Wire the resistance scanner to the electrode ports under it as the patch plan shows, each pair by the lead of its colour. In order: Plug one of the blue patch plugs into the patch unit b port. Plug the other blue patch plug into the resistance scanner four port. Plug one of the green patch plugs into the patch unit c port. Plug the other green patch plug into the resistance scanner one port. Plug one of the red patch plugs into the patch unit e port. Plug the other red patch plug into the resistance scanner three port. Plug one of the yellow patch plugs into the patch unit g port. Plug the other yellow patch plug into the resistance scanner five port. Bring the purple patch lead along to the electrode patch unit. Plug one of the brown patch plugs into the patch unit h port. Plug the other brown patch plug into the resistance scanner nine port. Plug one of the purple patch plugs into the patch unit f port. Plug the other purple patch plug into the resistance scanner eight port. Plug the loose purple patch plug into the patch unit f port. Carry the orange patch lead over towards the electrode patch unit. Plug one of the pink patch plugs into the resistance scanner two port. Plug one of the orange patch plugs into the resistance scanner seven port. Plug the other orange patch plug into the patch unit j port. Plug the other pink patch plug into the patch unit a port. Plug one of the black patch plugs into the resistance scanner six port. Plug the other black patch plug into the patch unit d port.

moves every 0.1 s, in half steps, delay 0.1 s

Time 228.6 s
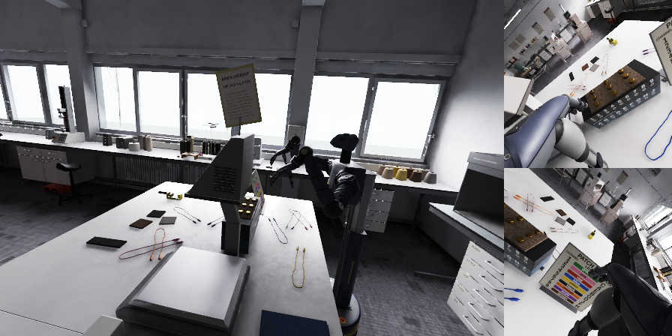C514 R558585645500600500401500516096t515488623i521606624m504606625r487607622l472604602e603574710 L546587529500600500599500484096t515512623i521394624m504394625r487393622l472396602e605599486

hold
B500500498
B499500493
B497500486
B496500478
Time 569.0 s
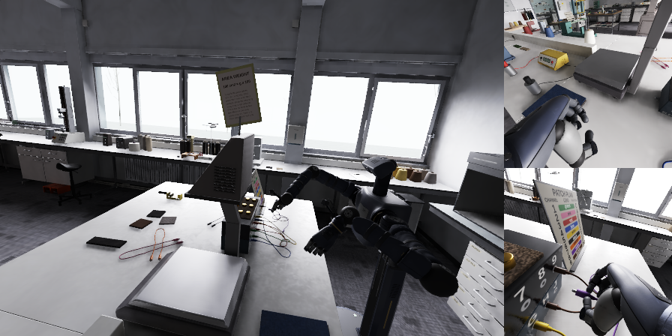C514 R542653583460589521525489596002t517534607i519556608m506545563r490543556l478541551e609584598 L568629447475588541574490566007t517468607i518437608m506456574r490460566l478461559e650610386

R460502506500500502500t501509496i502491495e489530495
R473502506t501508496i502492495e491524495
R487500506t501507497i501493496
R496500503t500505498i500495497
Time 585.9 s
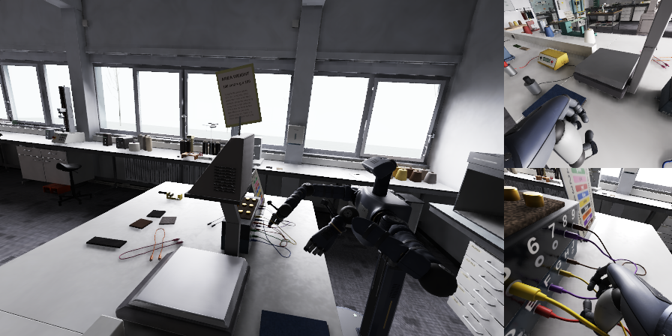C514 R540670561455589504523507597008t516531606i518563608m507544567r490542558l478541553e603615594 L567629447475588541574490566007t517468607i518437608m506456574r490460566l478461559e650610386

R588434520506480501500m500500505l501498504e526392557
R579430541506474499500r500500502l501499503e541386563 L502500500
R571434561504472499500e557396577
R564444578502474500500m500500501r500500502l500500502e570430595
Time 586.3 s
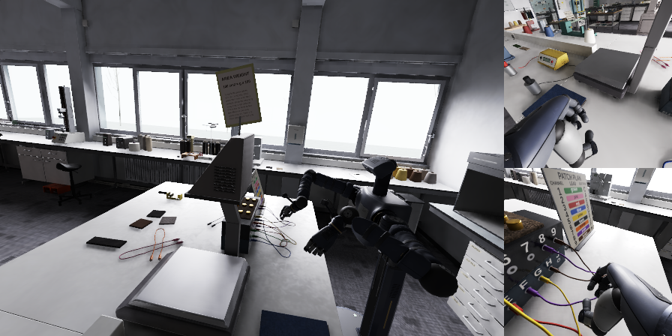C514 R558656567453588499506504600007t517531606i518563608m507543573r490541563l479539558e609594607 L567629446475588541574490566007t517468607i518437608m506456574r490460566l478461559e650610386

R555454589498478498500r500500502e582462608
R550462596497478496500r500500502
R550462598498478498500
R552462596498480500500r500499501
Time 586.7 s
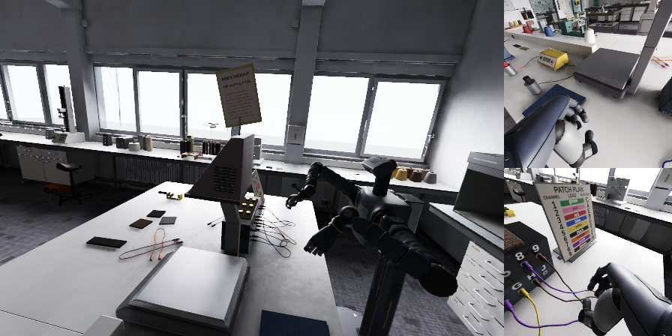C514 R570646586454588490488505599007t518531606i518563608m507543574r490541565l478539559e627583630 L567629447475588541574490566007t517468607i518437608m506456574r490460566l478461559e650610386

R552464594498480498500
R552464594498478498500
R550462594498478500500
R550462594498474498500
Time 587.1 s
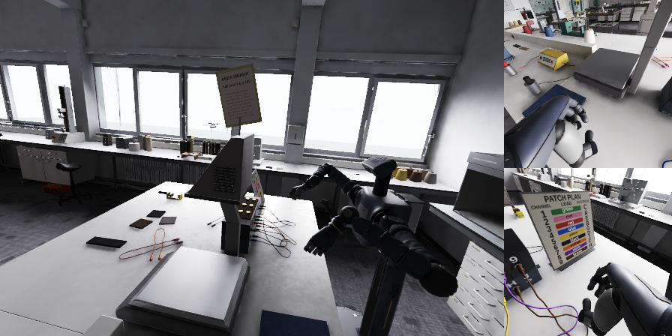C514 R582638606457588481472507596007t518531606i518563608m507543574r490540566l479539559e655588652 L567629447475588541574490566007t517468607i518437608m506456574r490460566l478461559e650610386

R549460590496468499500
R542466571496466499500
R531474550498472498500
R514486524500484498500
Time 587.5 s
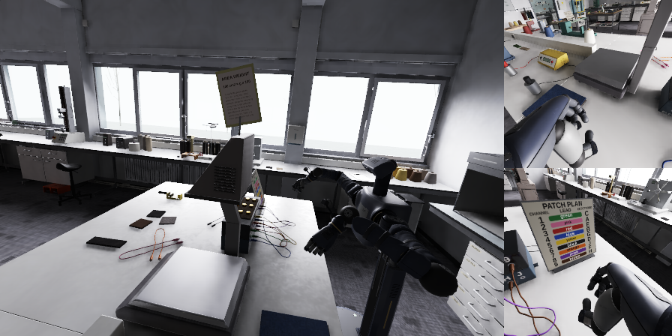C514 R592630623463588469451510587007t518531606i518563608m507543574r490540566l479539559e685605660 L568629447475588541574490566007t517468607i518437608m506456574r490460566l478461559e650610386

R503496506
hold
R500500500500500500500
hold
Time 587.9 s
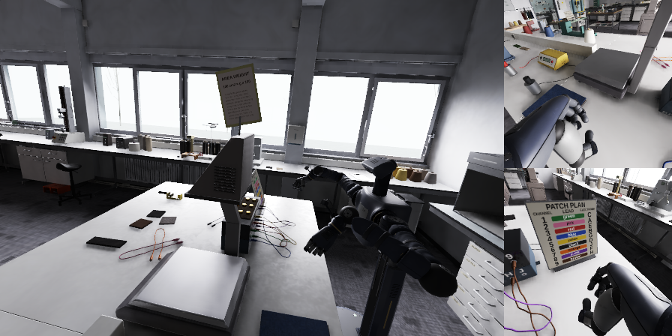C514 R593629625465588467447510584007t518531606i518563608m507543574r490540566l479539559e689608660 L567629446475588541574490566007t517468607i518437608m506456574r490460566l478461559e650610386

hold
hold
B500500498
B500500493
